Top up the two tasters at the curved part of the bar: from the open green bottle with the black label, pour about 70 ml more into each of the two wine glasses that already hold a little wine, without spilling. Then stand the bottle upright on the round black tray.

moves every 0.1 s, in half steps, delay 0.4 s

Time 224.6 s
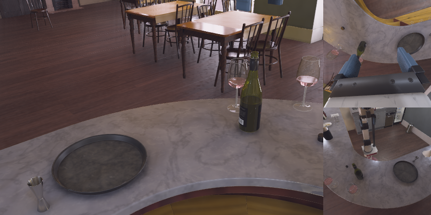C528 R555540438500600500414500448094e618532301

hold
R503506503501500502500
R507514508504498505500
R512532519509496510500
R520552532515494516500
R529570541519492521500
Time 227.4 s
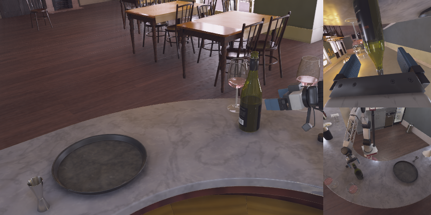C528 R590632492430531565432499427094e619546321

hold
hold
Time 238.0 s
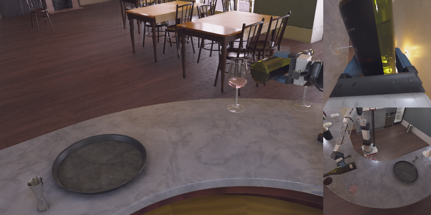C528 R596607516423501564498400499079e621544341

hold
hold
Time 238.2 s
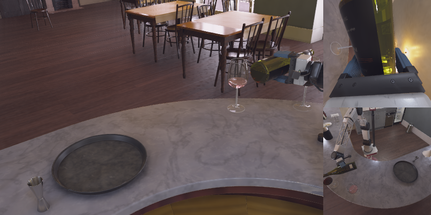C528 R596607516423501564498400499079e621544341

hold
R500494500501500502500
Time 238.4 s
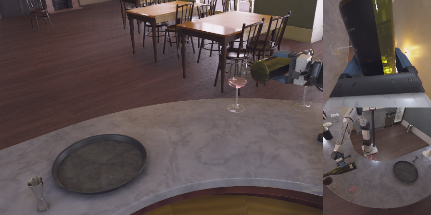C528 R596607516423501564498400499079e621544341

hold
R500496500
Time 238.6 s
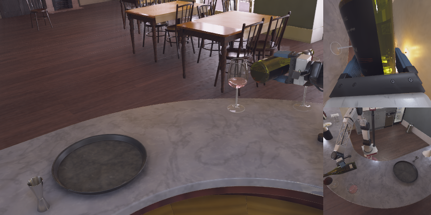C528 R596607516423501564498400499079e621544341

R500502500503500497500
R500508500506500494500
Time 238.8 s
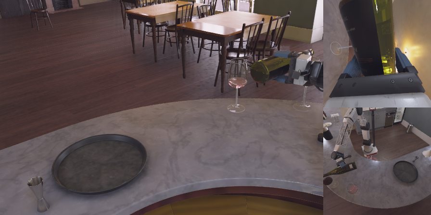C528 R596607516423500564499400499079e621544341

R500516500509500489500
R502524499512500484500
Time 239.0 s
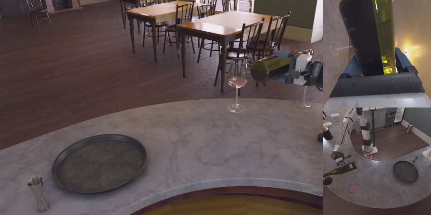C528 R596607516423500564499400499079e621544341

R502526499513500481500
R502524501512500484500
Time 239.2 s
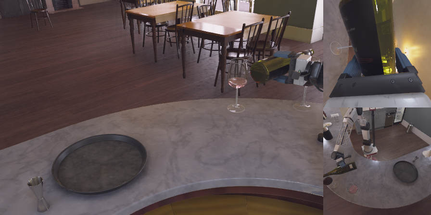C528 R596608516423501564497400497079e621544342

R503518503509500487500
R502514501506500492500
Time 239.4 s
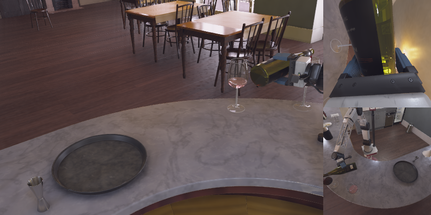C528 R596611516423503564490401493079e621545342

R502504499503500497500
hold
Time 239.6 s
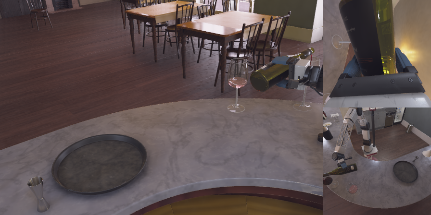C528 R596614516424505564484402489079e622545343

R500496500
hold
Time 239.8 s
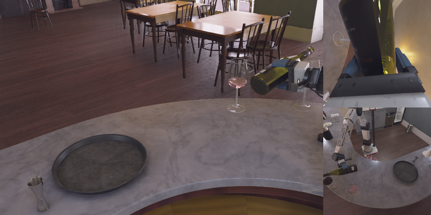C528 R597616516424507564480403486079e622545343

hold
R491494499502498499500
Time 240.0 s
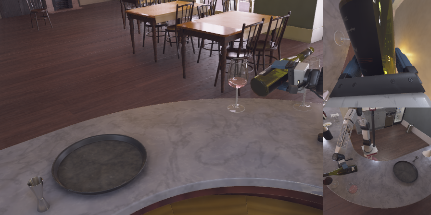C528 R597616516424507564480403486079e622545343

R480492496
R460490491502496499500
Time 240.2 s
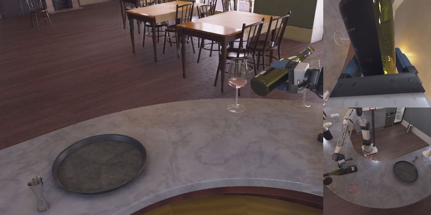C528 R597616516424507564480403486079e622545344

R442490486500492500500
R421488482502490499500
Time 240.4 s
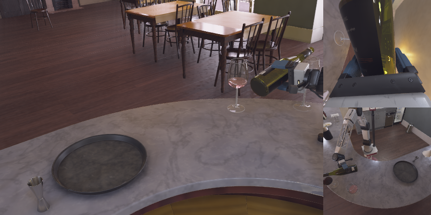C528 R596616516423507564479403486079e622545344

R408488478502488501500
R401488478502488501500
